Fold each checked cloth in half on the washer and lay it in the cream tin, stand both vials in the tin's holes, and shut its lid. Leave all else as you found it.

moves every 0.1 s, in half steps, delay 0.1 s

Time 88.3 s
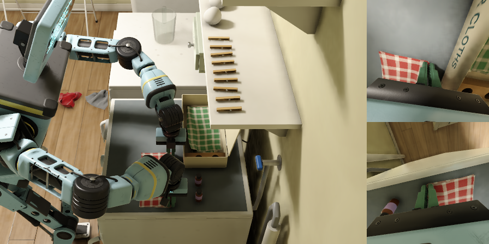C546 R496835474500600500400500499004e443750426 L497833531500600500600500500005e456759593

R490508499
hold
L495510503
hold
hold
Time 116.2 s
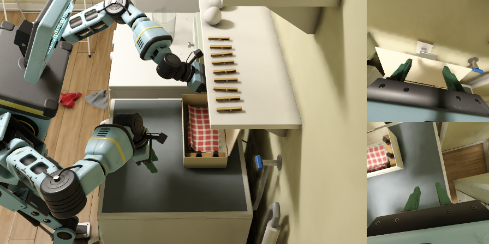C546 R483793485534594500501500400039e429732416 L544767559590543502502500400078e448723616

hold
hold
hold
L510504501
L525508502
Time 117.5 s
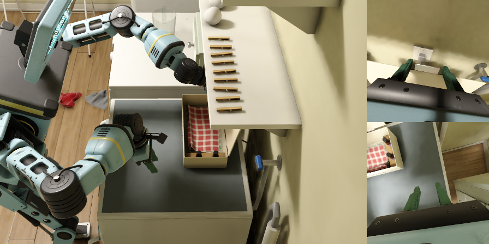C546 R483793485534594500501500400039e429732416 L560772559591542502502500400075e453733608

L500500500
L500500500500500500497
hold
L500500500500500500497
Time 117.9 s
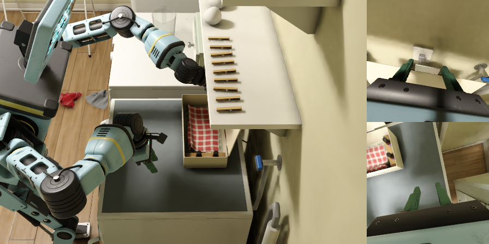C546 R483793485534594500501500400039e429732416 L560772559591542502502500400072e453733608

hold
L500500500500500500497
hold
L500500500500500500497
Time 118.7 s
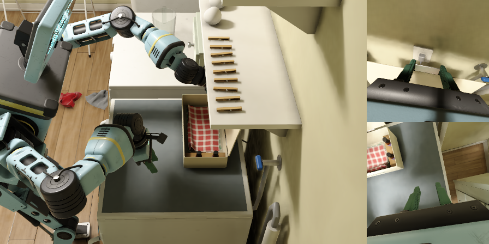C546 R483793485534594500501500400039e429732416 L560772559591542502502500400060e453733608

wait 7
L492500499499500502500
L477498499499500504500
L456498498500500506500
L441500499500502506500
L430506500499502508500e481462532
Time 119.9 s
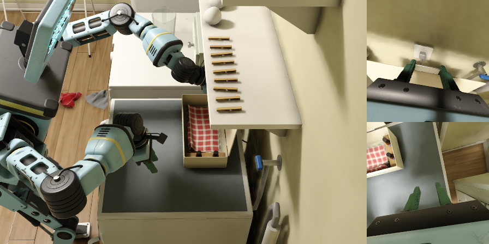C546 R483793485534594501502500400039e429732416 L555771559590544502502500400060e452730610

L427510499501500511500e482468528
L426516501501500511500e484476528
L429522499501500511500
L432528501501500511500
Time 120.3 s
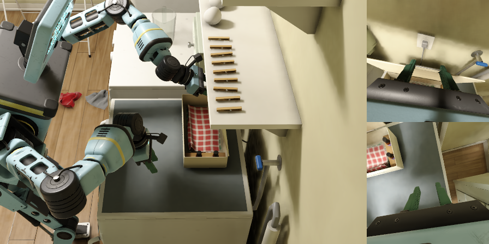C546 R483793485534594501502500400039e429732416 L539773559587549501501500400060e448724617

L434534501499500510500
L437540500501500511500
L439546501500500513500
L445550501498500512500
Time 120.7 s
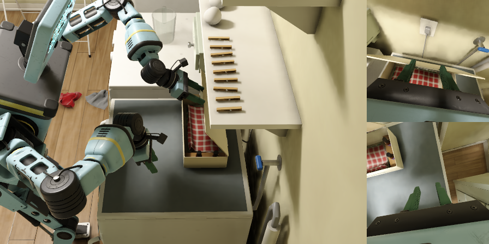C546 R483793485534594501501500400039e429732416 L525781559583555502502501400060e446722621

L449556500499500510500
L454560499499500510500e506514500
L458564501499500510500
L464568501499500510500
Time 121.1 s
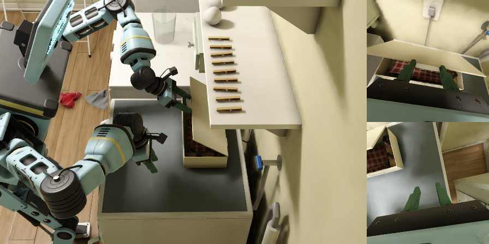C546 R483793485534594501501500400039e429732416 L514792559579561502502500400060e447725623

L470568501499500510500
L478566501499502510500
L485560501499502508500
L491550501500500506500
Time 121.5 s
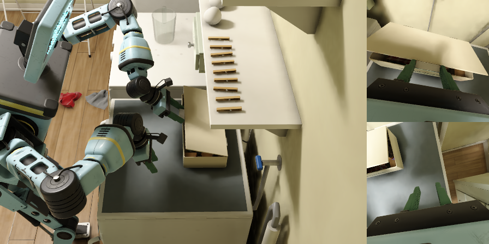C546 R483793485534594500501500400039e429732416 L507807559575566501502500400060e450732622

L496540501500500506500
L498532499
L498528499501502504500e504510493
L498522499
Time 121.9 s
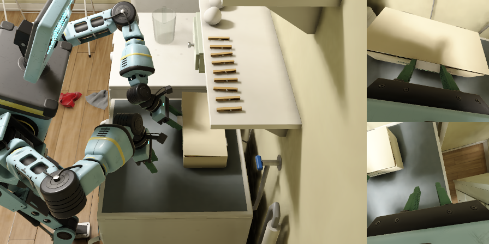C546 R483793485534594500501500400039e429732416 L506816559572569502502500400060e452737621

L498512499499502504500
hold
hold
hold
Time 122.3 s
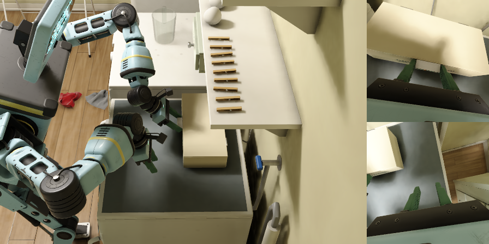C546 R483793485534594500501500400039e429732416 L506818559571570501502500400060e452738620

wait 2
L500508500501500503505
L500506500
L500500500500500500513
L496490501
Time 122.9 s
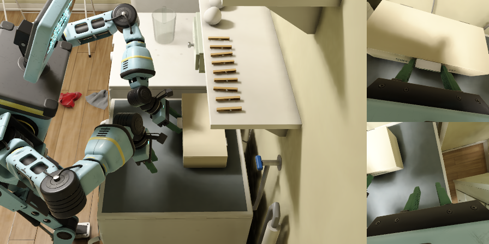C546 R483793485534594500501500400039e429732416 L506819559571571502502500400065e452738620

L487484500
L477474499
L468462500
L462446500
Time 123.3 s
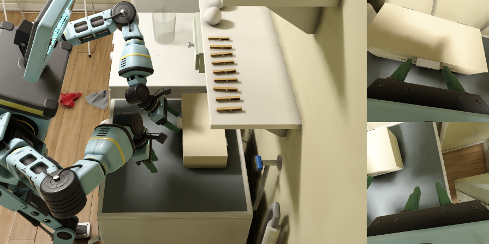C546 R483793485534594500501500400039e429732416 L503816558571570501502500400078e451736621

L456436500
L454428499e475444513
L462436500e475450511
L473456499e483468507
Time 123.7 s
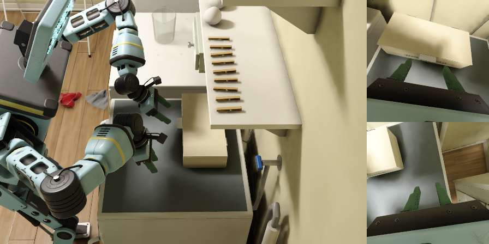C546 R483793485534594501501500400039e429732416 L494802558571570501502500400078e447726624

L485476499e491482503
hold
hold
hold
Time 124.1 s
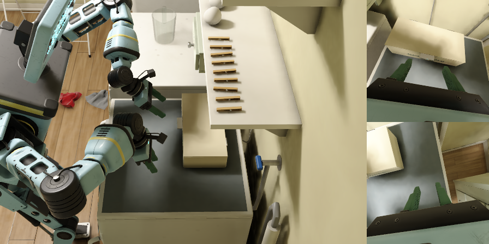C546 R483793485534594500501500400039e429732416 L490796558571570501502500400078e444721625

L500500500
hold
hold
hold
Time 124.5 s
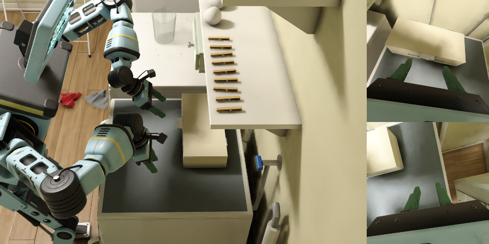C546 R483793485534594500501500400039e429732416 L490796558571570501502500400078e444721625

hold
hold
hold
hold
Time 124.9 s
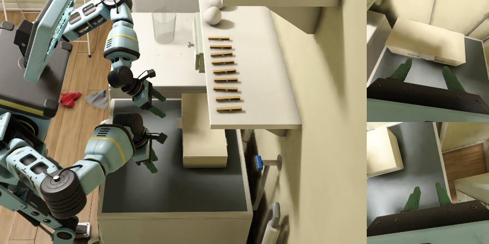C546 R483793485534594500501500400039e429732416 L490796558571570501502500400078e444721625

done
